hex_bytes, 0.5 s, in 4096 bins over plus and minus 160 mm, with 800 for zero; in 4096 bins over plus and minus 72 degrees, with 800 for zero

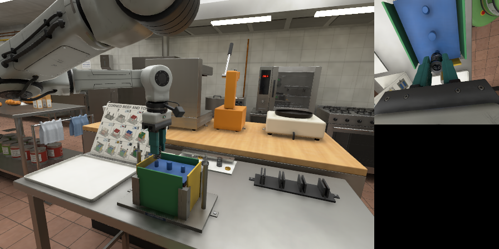R -90 218 595, 0 100 0, -43 0 -90, 25. Base. Camera 400, 1 22 98, 100 -3 0

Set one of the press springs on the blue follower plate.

7EF81485E800800800FF8800800800
